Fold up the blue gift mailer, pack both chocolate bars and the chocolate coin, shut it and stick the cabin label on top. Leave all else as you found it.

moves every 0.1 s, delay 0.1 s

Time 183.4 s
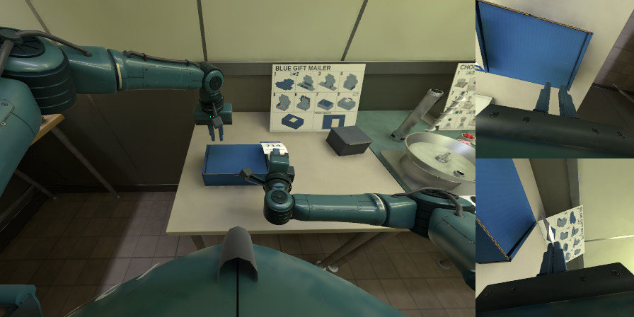C546 R524596353514515598500401515000e591585291 L485596370502599512400502496017e433523311 E500546

R448506500e445538490 L520506504501500501500
R456509500501500500500e453528488 L520505504
R471516499e469519489 L520506504
R485521499 L519506504
R495524499 L519506503
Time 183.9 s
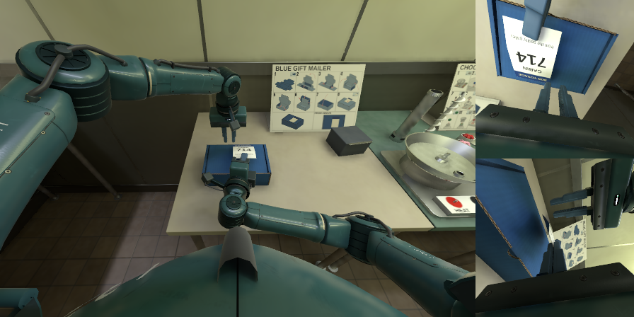C546 R505602352515514598500401514000e571599286 L495599373501599513400501496017e444527313 E500546

R498522499 L520506503500501500500
R500514499 L520506504
L518506504
L511504502501500500500
hold
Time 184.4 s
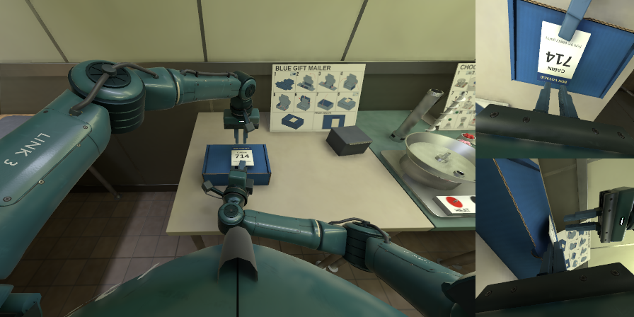C546 R504609352515514598500401514000e570601284 L504602374501599513400501497017e454532313 E500546

hold
hold
hold
hold
L500510500
L500521501
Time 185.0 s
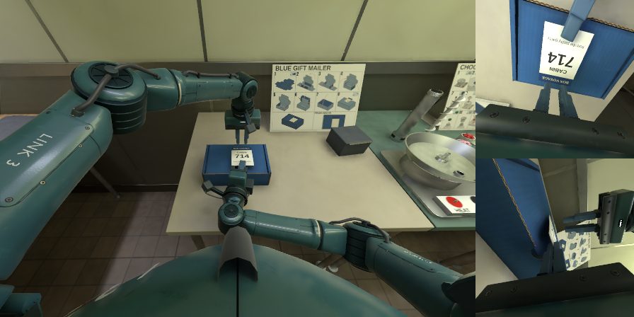C546 R504608352515514598500401514000e571601284 L504604374501599514400501497017e454533313 E500546

L500526500
L500524500e506511500
L501515500
L500511500500501500497
L500511500
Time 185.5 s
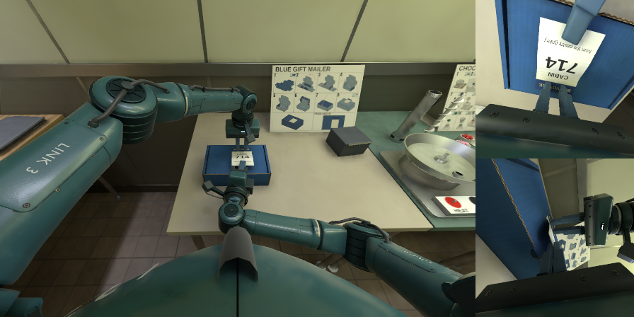C546 R504609352515514598499401514000e571601284 L504611375501599514400501497017e456537314 E500546

hold
L501511500500500500500
hold
hold
hold
R500501501500500500500
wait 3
R500501501500500500512
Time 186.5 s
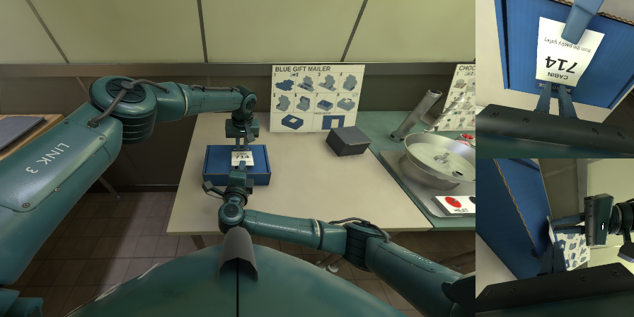C546 R504609352515513598499401514000e571601285 L504611375501599514400501497015e456537314 E500546

R500500500
hold
R500501500499500501500
R499501497
R498499488
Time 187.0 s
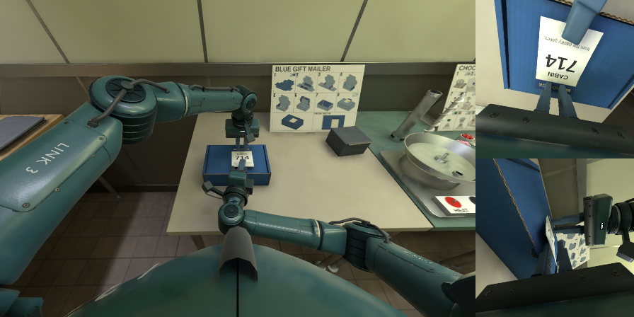C546 R504609352515514598500401514012e571601284 L504611375501599514400501497015e456537314 E500546

R497497478500500500503
R500496473500499500500 L501511500
R508495476500498500513e515501493 L501507500
R522493485500496500500e531495496 L501497499
R535491493500494500517e546489495 L501490495
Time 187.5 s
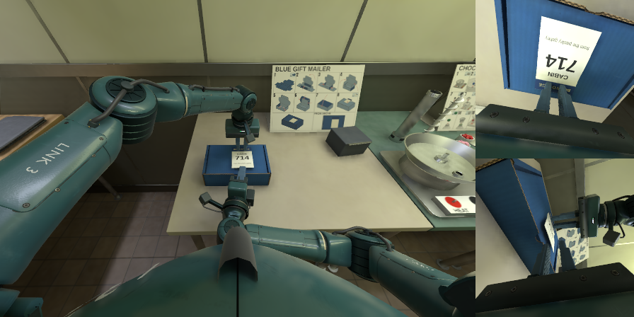C546 R506606340512514598500401514026e577602280 L504611375501599514400501497014e456536314 E500546

R544488494500492500500e558481490 L501489486500500500503
R548487494500492500521e564473486 L501495479
R551487495500492500500e565466481 L500504479
R550488495501491500520e563460476 L500509484
R550488495501491500500e560452471 L500513492
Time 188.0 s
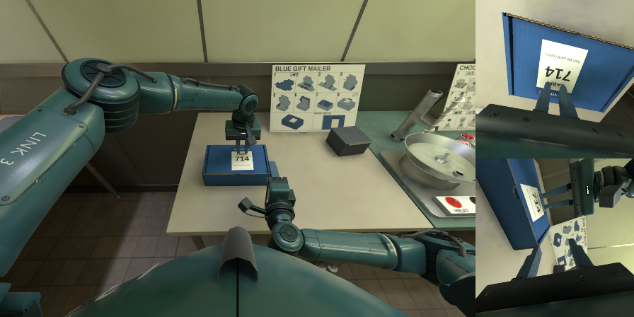C546 R531600337497514599498401514060e611587271 L505609366500599513400501497017e450530313 E500546

R543490495500493500500 L500513498
R524494497
hold
hold
hold
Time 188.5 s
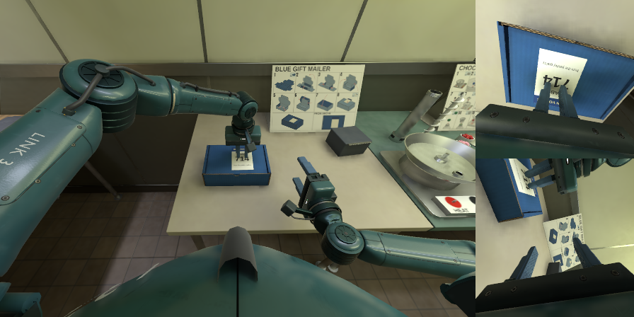C546 R545597335489514598497401514070e623575264 L505611365501599514400501497017e450531314 E500546

hold
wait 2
R501502502
R501502503
hold
hold
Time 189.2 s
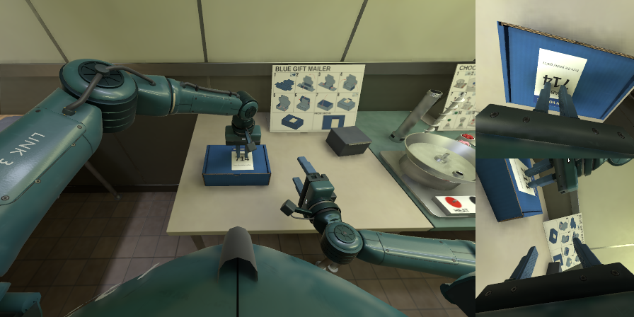C546 R545597336489514598497401514070e623575264 L505611365501599514400501497017e450531314 E500546

hold
L500496499
L500486497
L500486488
L500495478
L500505478e493491499
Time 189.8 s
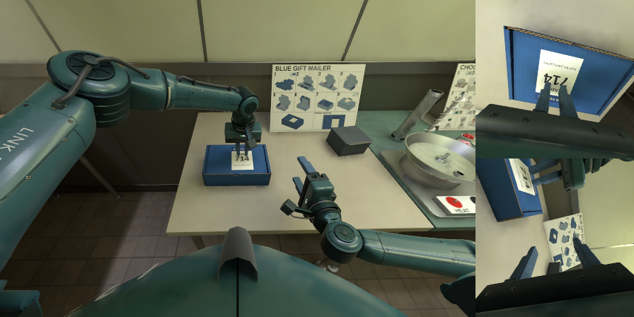C546 R545597336489514598497401514070e623575264 L505607361500599513400501497017e446527313 E500546

L500511484e496496499
L500515491e500502500
L500516497
L501511500
hold
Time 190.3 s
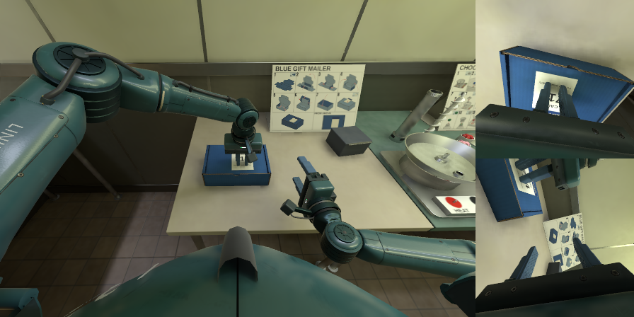C546 R545597336489514598497401514070e623575265 L505612356500599514400501497017e446527314 E500546

hold
hold
hold
L500488500
L499468499500500499503
R500499500 L493459499502500497500
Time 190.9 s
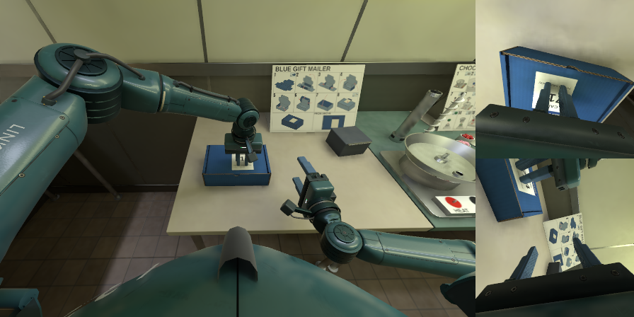C546 R545597335489514598497401514070e623575264 L505608355500599513400501497017e444523312 E500546

L484467494503499496508e473473492
L472479491504498493500
L463488488505497491511
L456492486505497489500
L452492484506497488512e435492473
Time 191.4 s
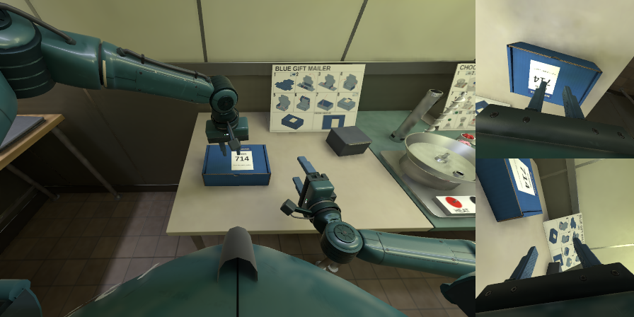C546 R545597335489514598497401514070e623575264 L491595351511597521401513494039e420513305 E500546

L451493483506497488500e435496466
L452494482506497488512e434508461
L453494483506496488500e433523455
L451493484507496488512e437532447
L451493483507496488500e443535438
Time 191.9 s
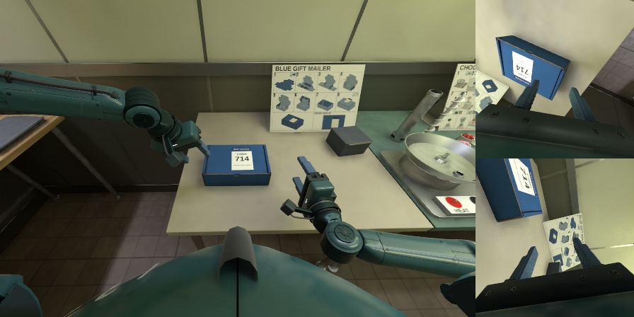C546 R545597335489514598497401514070e623575264 L465591342531589534407536491064e385520282 E500546

L454494484506497489500e454536436
L471497490504498493500
hold
L500500501
hold
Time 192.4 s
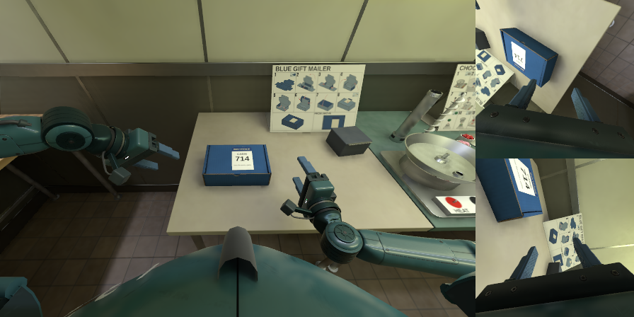C546 R545597335489514598497401514070e623575264 L450589336541581542413548491070e372530264 E500546

hold
hold
hold
hold
hold
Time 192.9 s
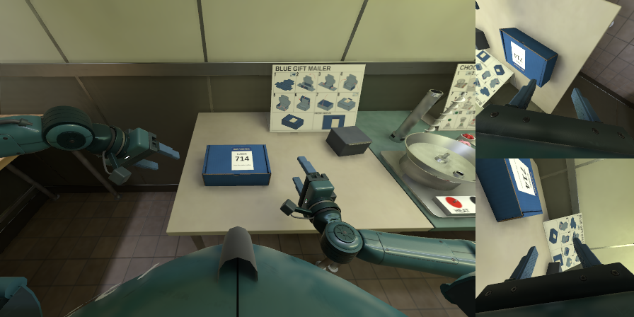C546 R545597335489514598497401514070e623575264 L450589336541581542413548491070e372530264 E500546

hold
hold
hold
hold
hold
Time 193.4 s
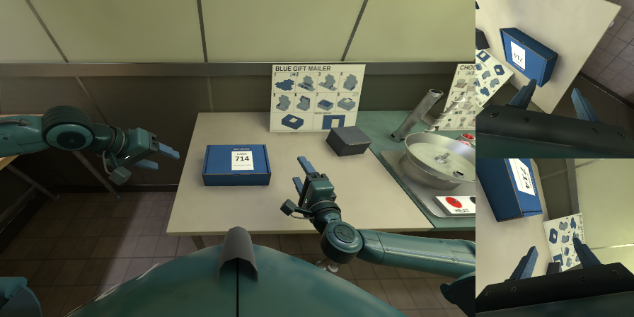C546 R545597335489514598497401514070e623575264 L450589336541581542413548491070e372530264 E500546

done
